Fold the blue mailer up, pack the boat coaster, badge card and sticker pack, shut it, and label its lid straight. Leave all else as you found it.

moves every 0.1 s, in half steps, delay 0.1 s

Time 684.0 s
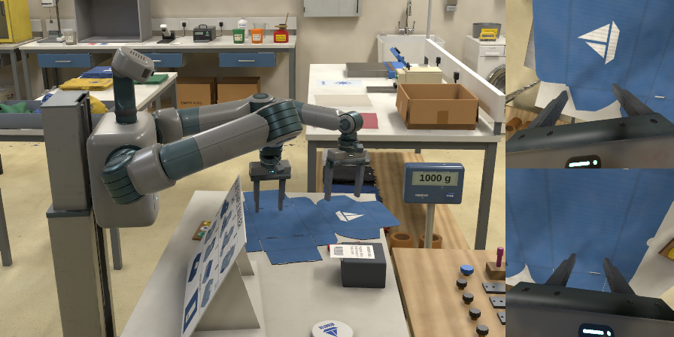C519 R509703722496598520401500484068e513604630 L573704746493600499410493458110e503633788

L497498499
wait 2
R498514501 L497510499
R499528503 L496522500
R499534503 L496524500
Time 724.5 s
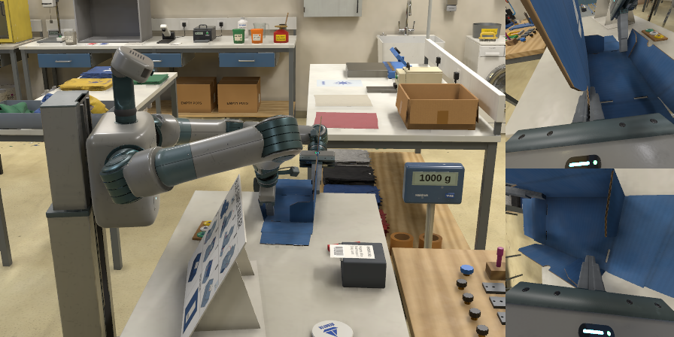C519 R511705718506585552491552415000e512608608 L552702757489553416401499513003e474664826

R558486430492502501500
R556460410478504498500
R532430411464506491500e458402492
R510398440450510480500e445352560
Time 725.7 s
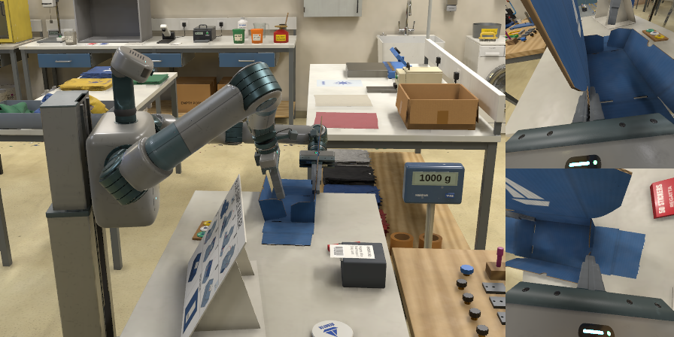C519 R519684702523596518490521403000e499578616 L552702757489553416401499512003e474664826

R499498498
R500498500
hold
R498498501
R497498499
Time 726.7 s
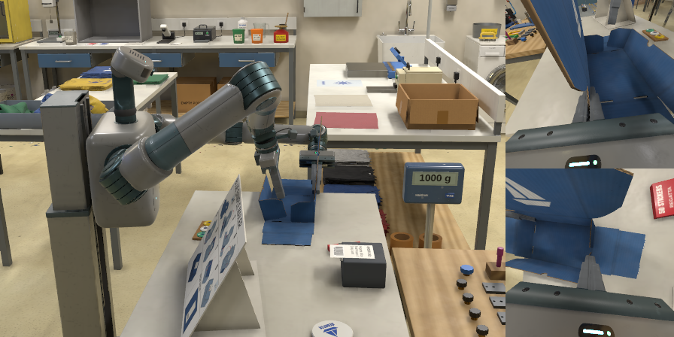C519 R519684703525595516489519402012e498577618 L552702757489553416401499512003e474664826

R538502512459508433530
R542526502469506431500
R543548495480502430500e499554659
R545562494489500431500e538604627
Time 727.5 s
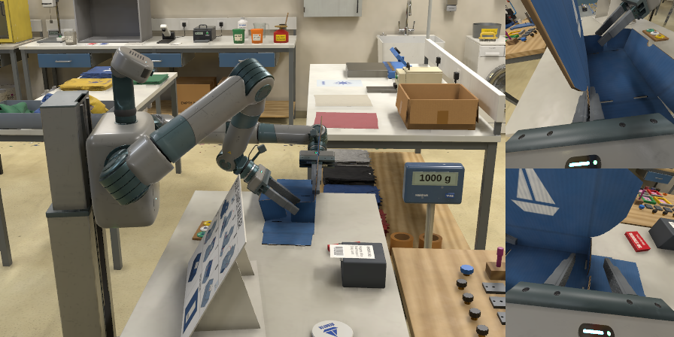C519 R533695704581558489488499401070e498587666 L552702757490553416401499512003e474664826

R538536493e556580457
R530526494e544564460
R522520495e532550467
R511516495e521538483
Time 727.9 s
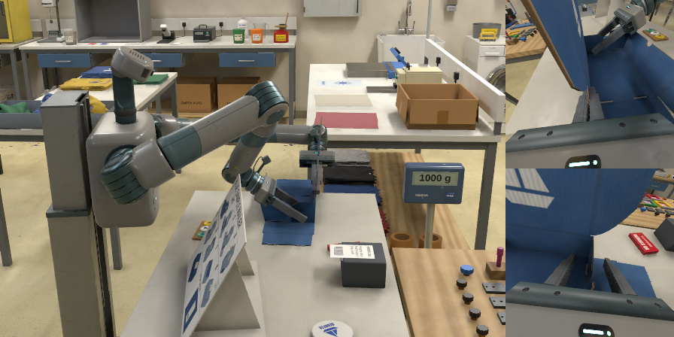C519 R539701704583555489488500401070e507600661 L552702757490553416401499512003e474664826

Re511526495
R501510497
hold
hold
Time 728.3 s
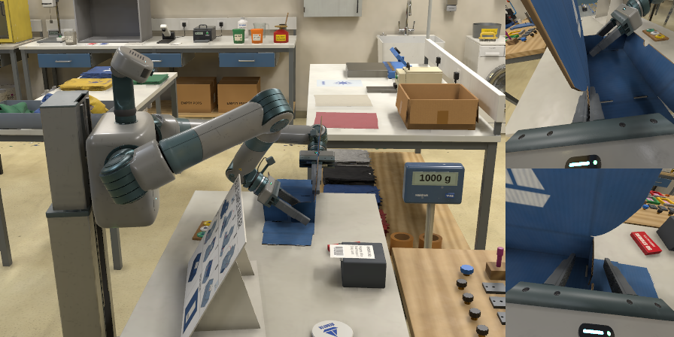C519 R541703704582557490487500401070e509603657 L552702757490553416401500512003e474664826

hold
R498504496499500492460
R498504496499500492460
R498504496499500492460
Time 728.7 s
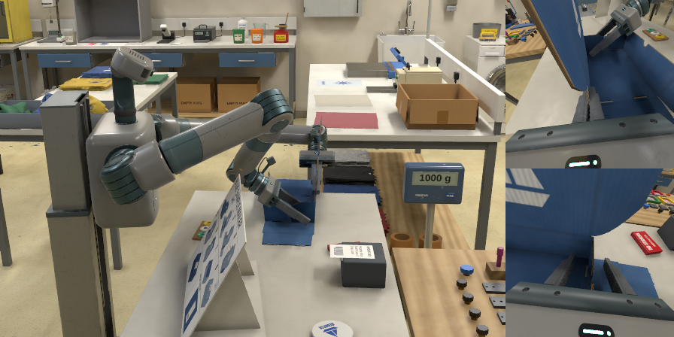C519 R541703704581557490488500401056e509603656 L552702757490553416401500512003e474664826

R497506497499500492460
hold
R497506499
R498508496
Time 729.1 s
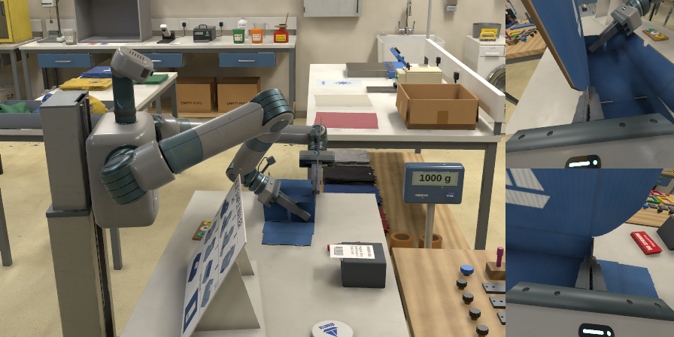C519 R541702704581557490487500401003e509603656 L552702757490553416401500512003e474664826

hold
R498506496498498494500
R498502496499498498500
R498502496500500500500
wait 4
L502494536500500500527
L505488574
L501480606
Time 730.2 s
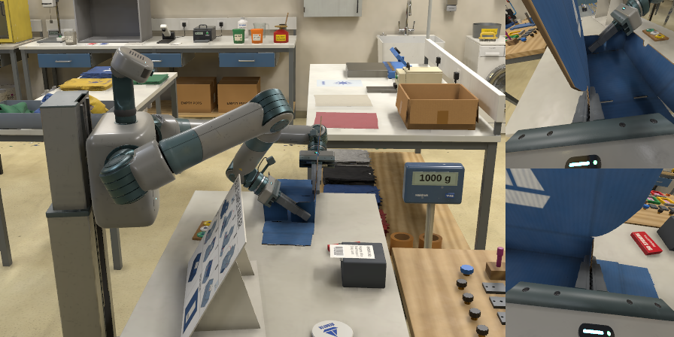C519 R541702704582557490488500401003e509603656 L552702757490553416401500512011e474664826

L487478605499500498500e491478515
L455482573500496496500e448488546
L423490534500492494500e408494571
L408496486501486491500
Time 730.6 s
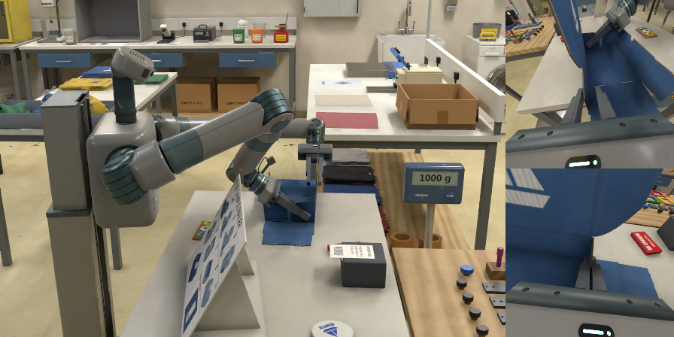C519 R541702703581557490488500401003e509603656 L550700773491553416401501511030e471661830

L413498447499480487500
R498500496 L438498413498478486500
L468498392496476484500
L511500387497472482500
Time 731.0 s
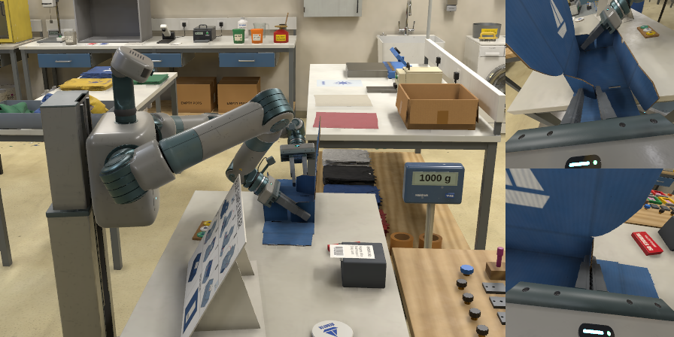C519 R541702704581557491488500401003e509603656 L538700769503554416400507501030e452662842

L541500396497470482500e503510497
L541498427496478486500
hold
R498500501500498500500
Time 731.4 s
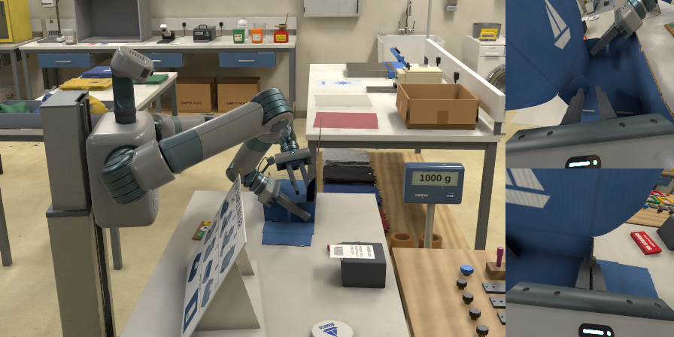C519 R541702703581557490487500401003e509603656 L541700753520551417402516486030e450663843

L502498495499498498500
R497500499
hold
hold
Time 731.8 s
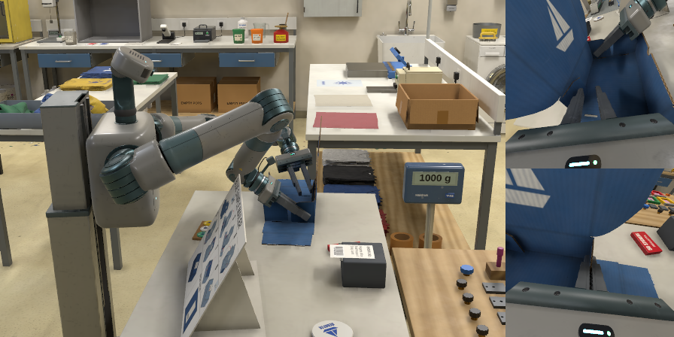C519 R541703704581557490488500401003e509603656 L542700751523550417403517484030e450663843

hold
hold
hold
R499500498 L486472528512504504470
L470446558524508510500
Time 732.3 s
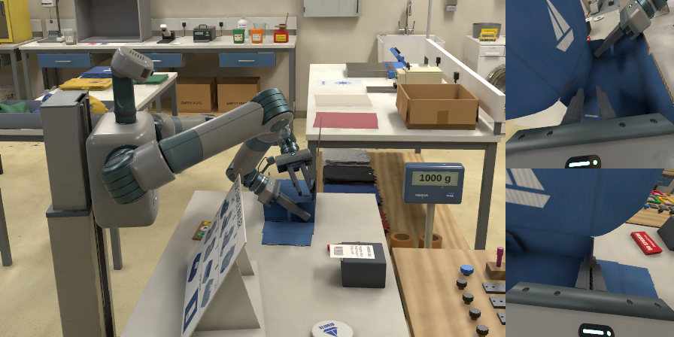C519 R541703704581557490488500401003e509603656 L542700751522550417403517484030e450663843

L455428575530498524500
L443430571530484540500
L440442558527468554500
L439452545524456562500
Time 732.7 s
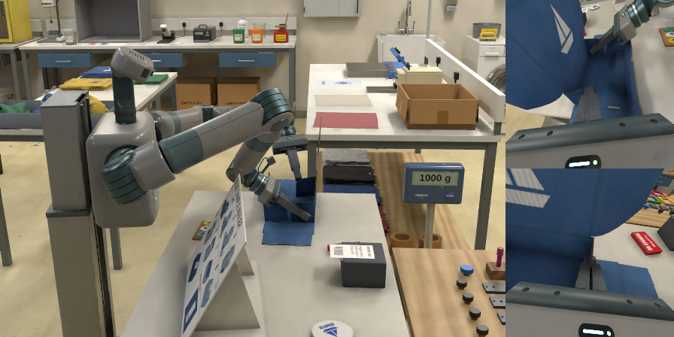C519 R541703704581557490488500401003e509603656 L535690762516565426402505483000e447654846

L439460536521448565500
L439462530521446565500
L435470527522444564500e497454503
L431476522524442562500
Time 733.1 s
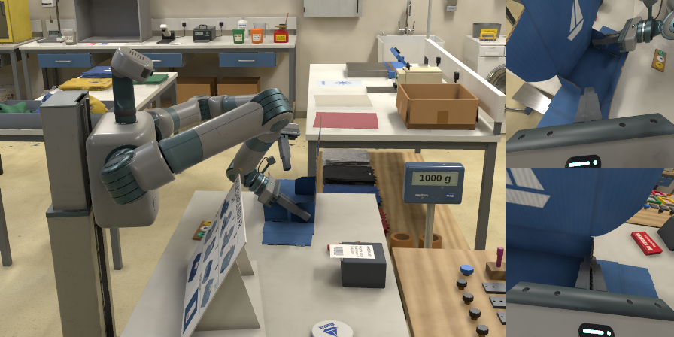C519 R541703704581557490488500401003e509603656 L526683768510578438414476456000e445645848

L424488514526438558500
L418500506529436555500
L411508500532436552500
L410516498533436549500
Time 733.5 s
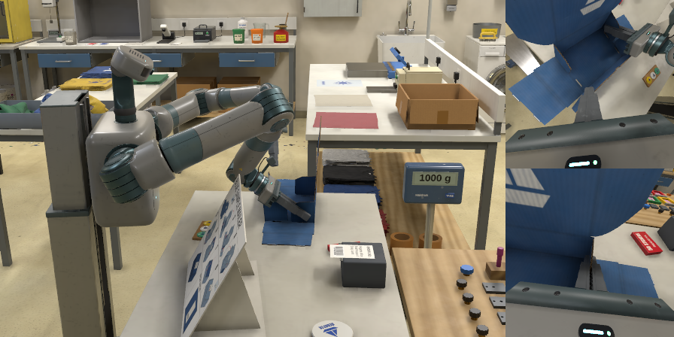C519 R541703703581557490488500401003e509602656 L514682771502588453445461426000e443639849

L412534498532440545500
L421556498530448542500
L441586499521464530500e504512498
L464602502511480515500
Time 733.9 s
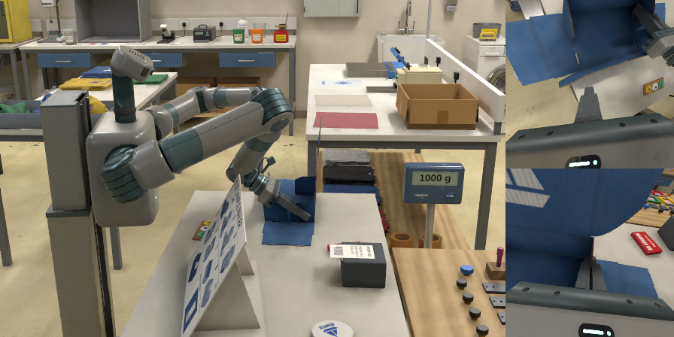C519 R541703703581557490488500401003e509602656 L500688771492594468481467407000e443637848

L501582519496490502500
L535546537486494493500
L563516547479494491500
L579502543475496493500
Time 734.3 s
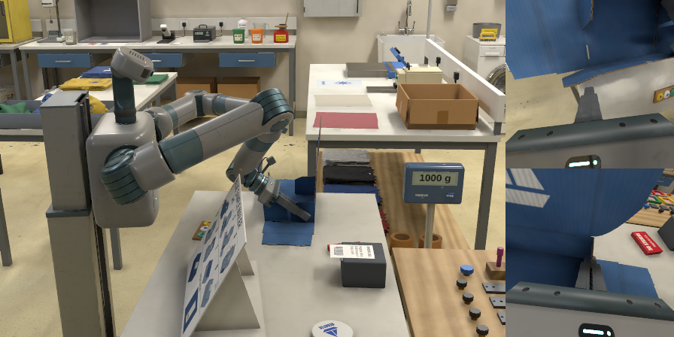C519 R541703704581557490488500401003e509603656 L501701774492594466489465407000e440641850

L586498525473498498500
L590498504474498500500
L586502477478498500500
L579502456485498500500e573512467
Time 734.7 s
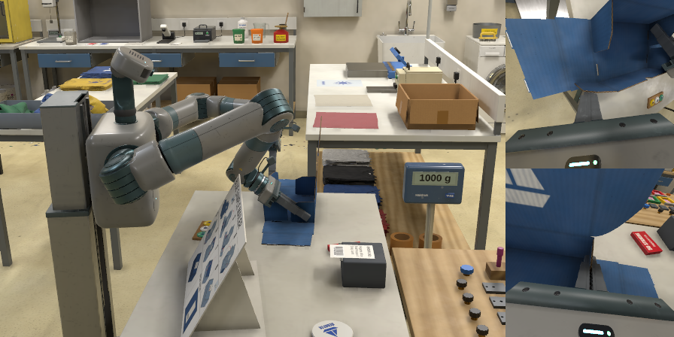C519 R541703703581558489487500401003e509603656 L515701778493588452490452413000e442643849

L559504434e571506468
L539506417e561502470
L508510410499500498500
L483512412
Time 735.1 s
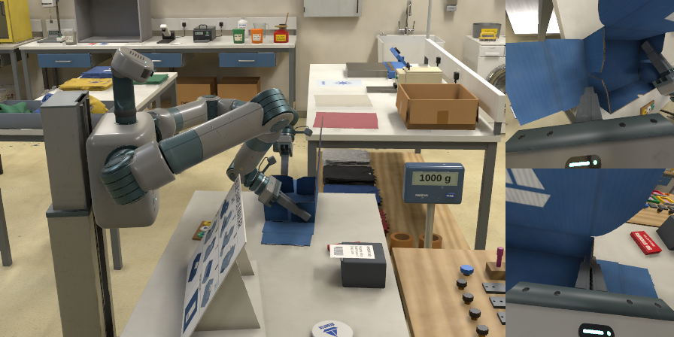C519 R541703703581558489487500401003e509603656 L524702768493585448490447416000e453645844

L454514422
L438514435
L446508458
hold
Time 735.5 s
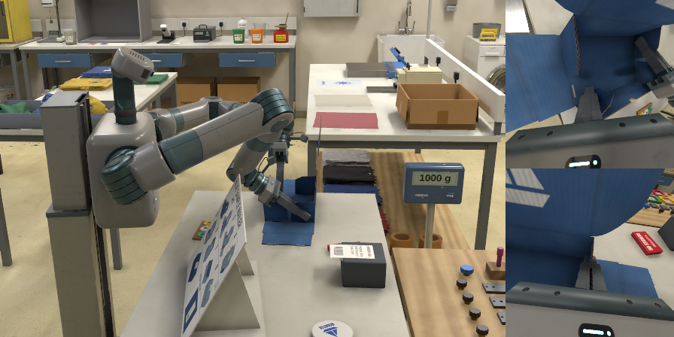C519 R541703704581558490488500401003e509603656 L518704756494585448490448415000e455646843

hold
L501498502
L534494525504500500500
L564484549510500498500
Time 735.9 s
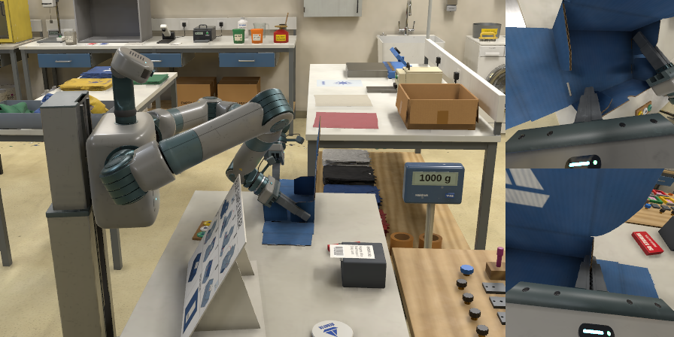C519 R541703704581558491489500401003e509603655 L516705755494585448490447416000e454646844

L566458570521498493500
Re500504506 L548432578531496487500e509448496
L531414580528496490500
L529410581518498497500
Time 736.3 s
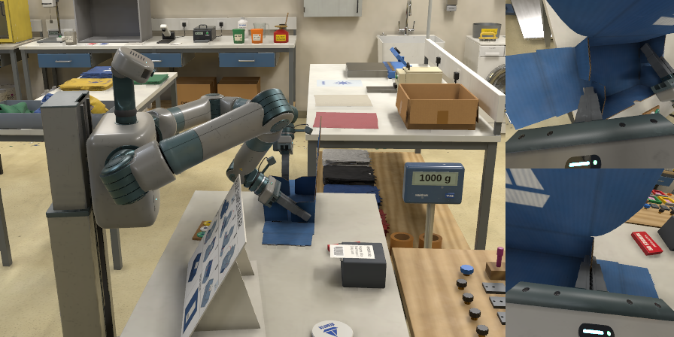C519 R541703703581558490488500401003e509603656 L525698766498591458489458410000e457643842

L537420584506502504500
L543436588500502506500
L548464595494502507500
L550490598491502504500
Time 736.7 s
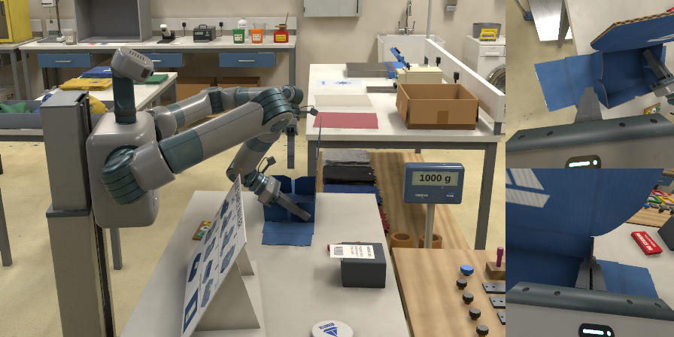C519 R541703703581558490488500401003e509603656 L532686780497592461489461408000e457636842

L552512600488502503500
L554526599486500502500e530516483
L553540595486500502500e532520478
L548554590483500501500e541526474
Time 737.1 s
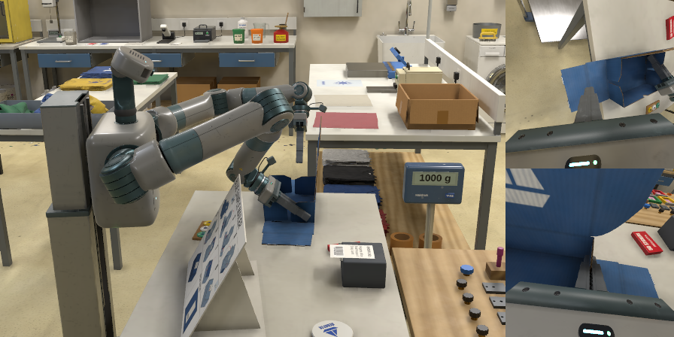C519 R541703703581558490488500401003e509602656 L541688796494589454489454412000e460638840

L540572576481500501500
L531588563479500502500
L525602550479498502500
L517604541479498502500
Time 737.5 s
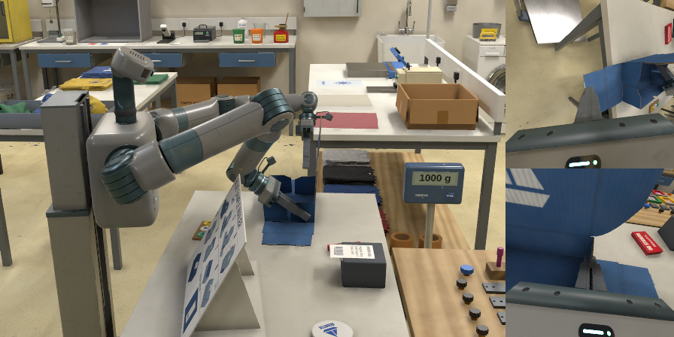C519 R541703703581558490488500401003e509602656 L547699809492583444490444418000e467643836

L511576526485498500500
hold
L499514503
hold
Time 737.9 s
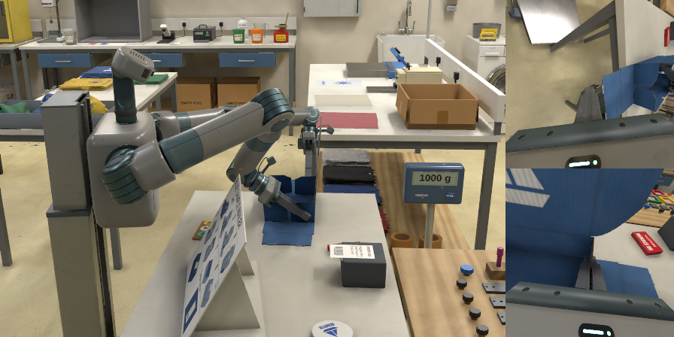C519 R541703704581558490488500401003e509602656 L549711813492577437491437423000e473651830

hold
hold
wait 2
L498494496
hold
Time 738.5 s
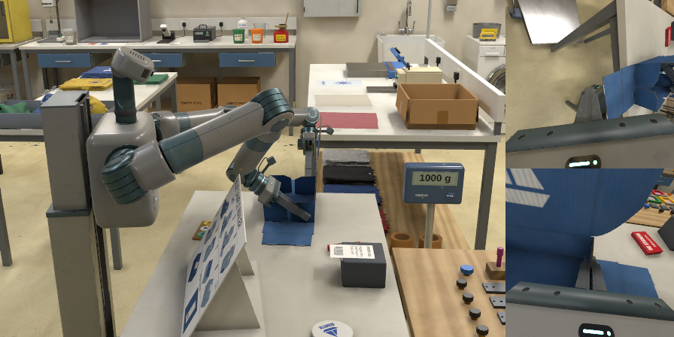C519 R541703703581558490488500401003e509602656 L549712813493578437491437423000e473652830

hold
hold
hold
L493530473494500500500
L488562446486500502500
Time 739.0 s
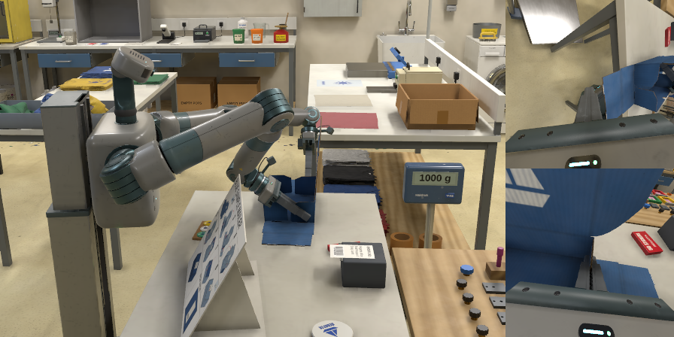C519 R541703703581558490488500401003e509602656 L550711813493578437491437423000e473652830

L484578426481500501500
L486568419481500501500e493554494
L488528414489500500500e485524506
L488488408498500501500e476498516
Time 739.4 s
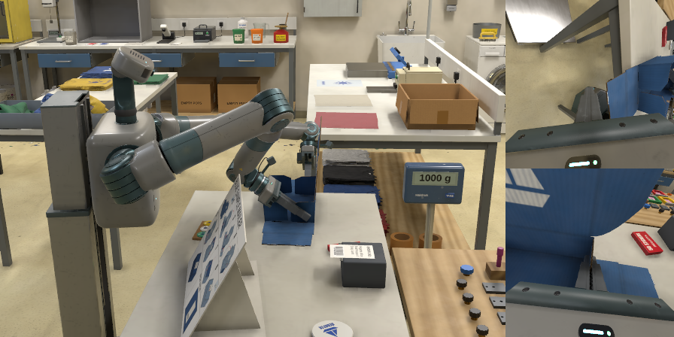C519 R541703704581558490488500401003e509602656 L548723802492571430491430429000e471659830

L487446406508500499500e474472526
L487416406513500499500e480456524
L487402423514500498500
L489400437
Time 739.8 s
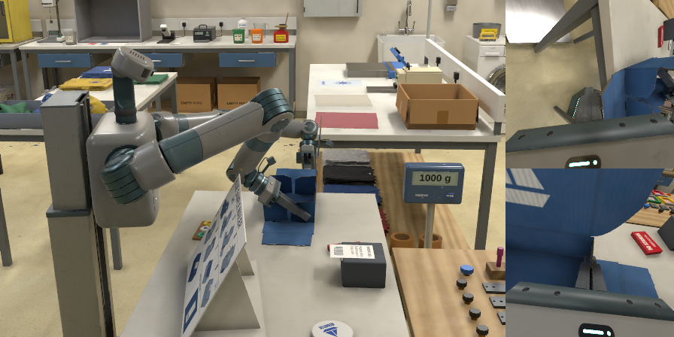C519 R541703703581558490488500401003e509603656 L546715788492574433491433426000e467656834

L491400447506500500500
L492402449
L491414447498500501500
L493428451494500500500
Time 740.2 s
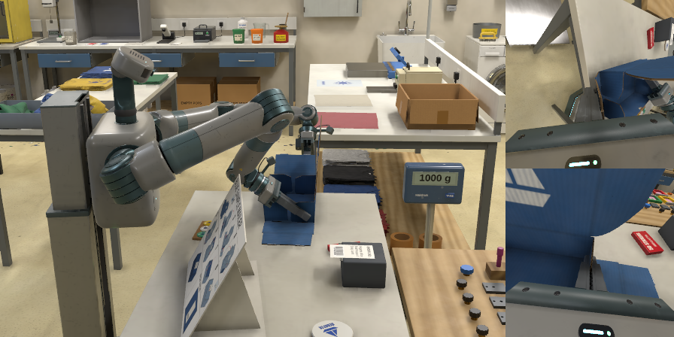C519 R541703704581558491488501401003e509603656 L545699779492577436491436424000e466649836

L494446470491500499500e506486498
L498458490491500499500e504488498
L499472503494500500500
hold
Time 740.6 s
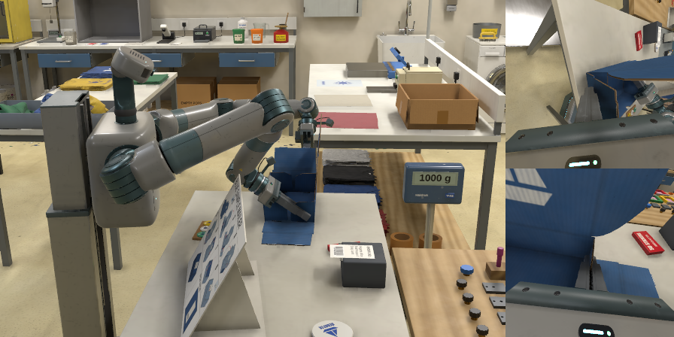C519 R541703704581557492489502401003e509603655 L544691775492574433491433426000e466646836

hold
hold
hold
L502508510497492493540
L506516515493484483540
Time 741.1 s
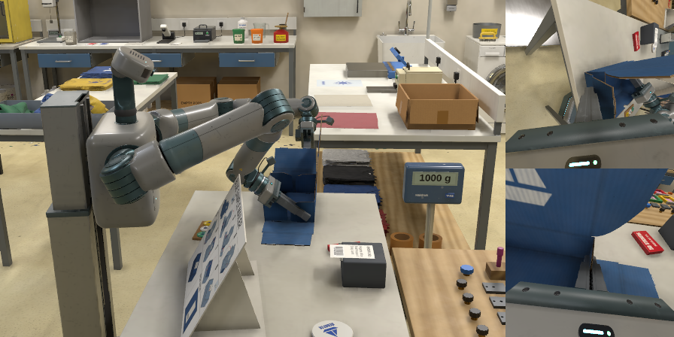C519 R541703704581558491488501401003e509603655 L545690775492574433491432427000e466645836

L504508494492474475540
L503486460491470469523
L500470433493470468500
L497460421496470469500
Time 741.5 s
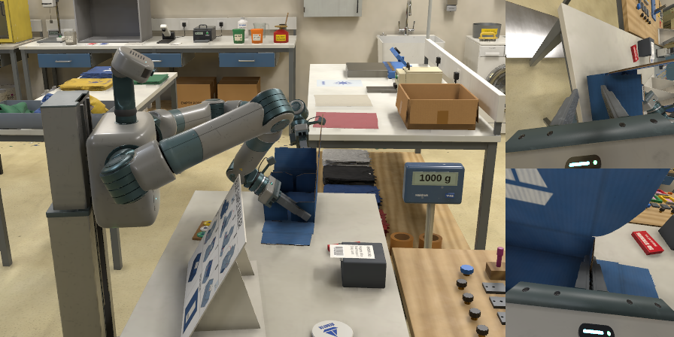C519 R541703704581558491488502401003e509603655 L546691774511571430492431428056e457648842

L497468425508472466500
L498480432520472464500
L497496441531476461500
L497508445540482462500
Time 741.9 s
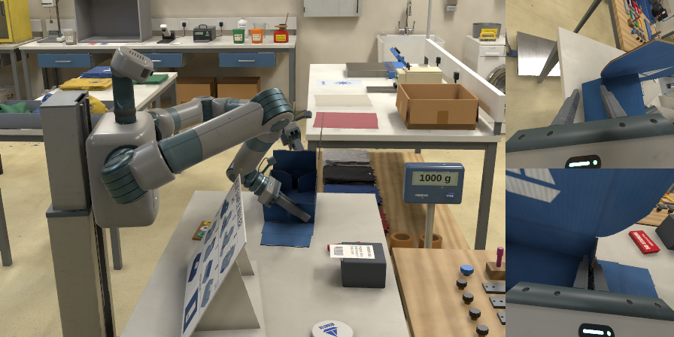C519 R541703701581558489487500401009e509602655 L546686766537570439492437423052e448646847

L497518451547486463500e520480492
L499522455550490464500
L502526458552492463500
L503530460549494462500
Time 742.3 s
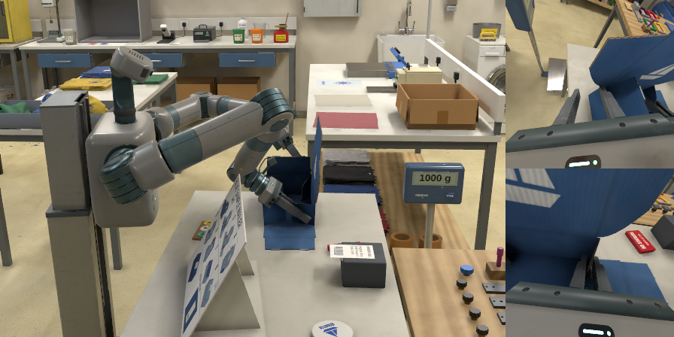C519 R541703700580558485484498401016e509602655 L546687764558573464491461408049e446642847

L506536463548496458500
L507544469543498458500
L511568480536502461500
L518592492527504471500
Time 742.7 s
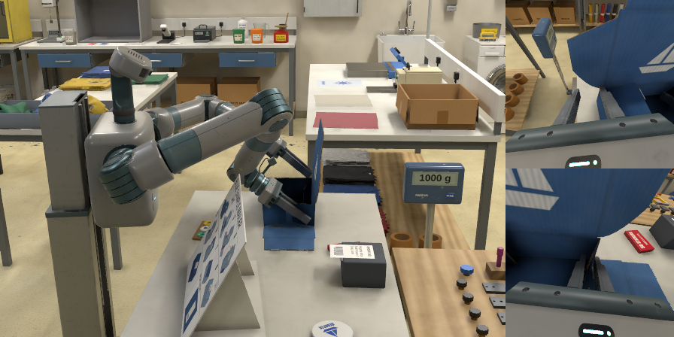C519 R541703700580557484482498402020e509603656 L547687763578561486491490401048e451645845

L516600496519506488500
R504502500500500500500 L503504501500500504500
hold
L500504496501500517497
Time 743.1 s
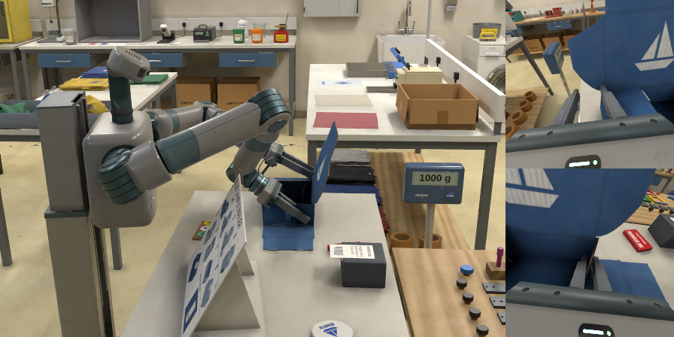C519 R541703698580557482481497402012e509603656 L549687764587548489491493401053e449652845

L500504494505502511500
hold
hold
hold
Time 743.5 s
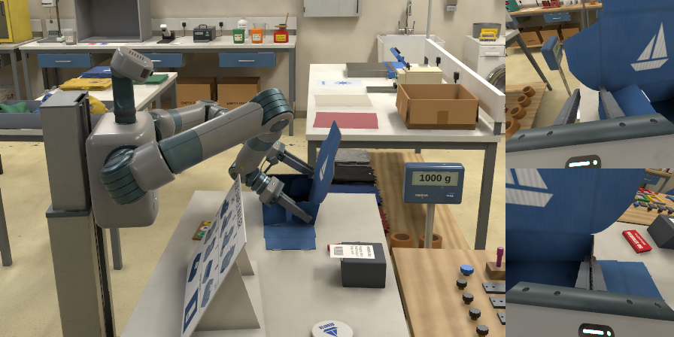C519 R542703699579558482480496402003e509603656 L549686764585552488491493401048e450650845

hold
hold
hold
hold
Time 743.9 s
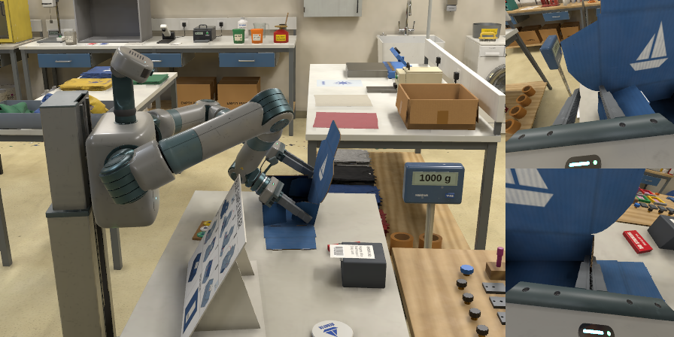C519 R542703699580558482481496402003e509603656 L549687763584553488490494401048e451649845

hold
R498504505
hold
hold
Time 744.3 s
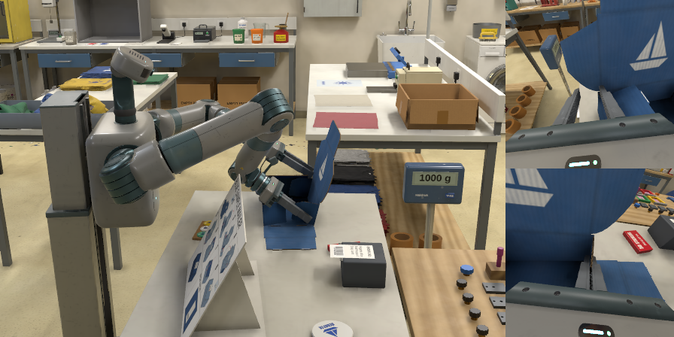C519 R542703699580558482481496402003e509603656 L549687763584553488490494401048e451649845

hold
L497498525497502508522e475480513
L492494549492504516500
L490496560484506530500
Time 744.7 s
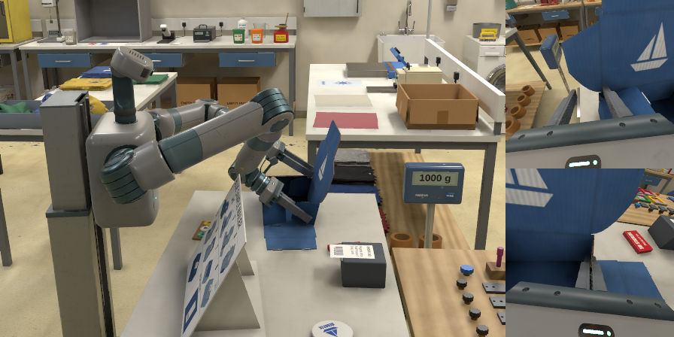C519 R542703699580558483482496402003e509602656 L549686765583554487489492401070e450649845

L490498558476510540500
L490500550470512547500
L491498541467514551500
L491498536466514553500e496492502
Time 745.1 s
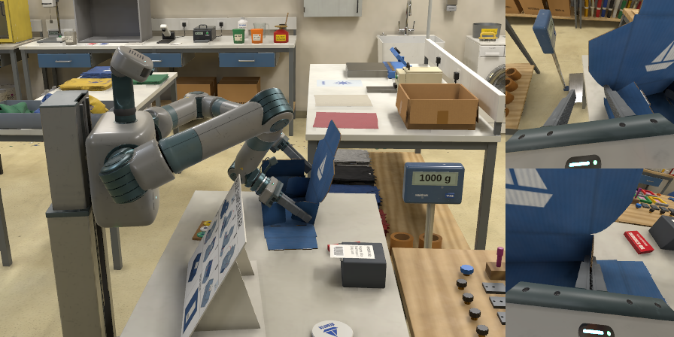C519 R542703700580558484482497402003e509602656 L547687774568569475488478403070e441642849

L492498532463518557500e521502493
L491504525460522560500
L492508516460528560500
L493510509459532558500
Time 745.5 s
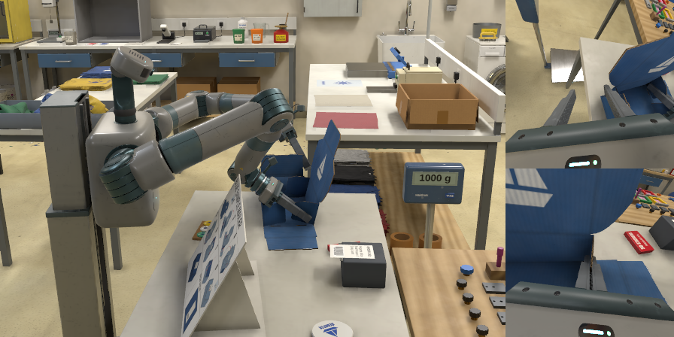C519 R542703700580557484482497402003e509603656 L547688781540580455490455411070e442641849

L495514504461534557500
L496512502465532551500
L497508499476522536500
hold
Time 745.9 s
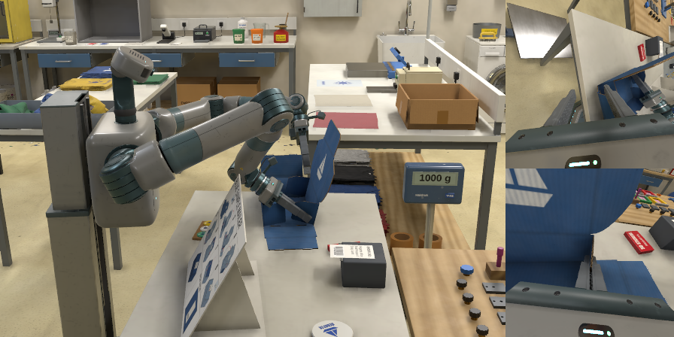C519 R542703700580557484482497402003e509603656 L546690782506575434492435425070e457644842

L497498497496504506500
hold
L499498498
hold
L499498498500500500460
